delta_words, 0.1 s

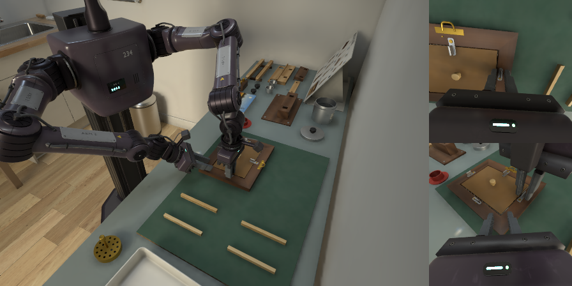R -37 647 666, 78 58 22, 27 0 -96, 30. L 45 645 622, 0 100 0, -49 0 -87, 17. Base. Camera 690, -1 64 77, 100 2 0

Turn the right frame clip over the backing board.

R left 1 down 3 tipaway 0 L right 0 close 17 B500500500
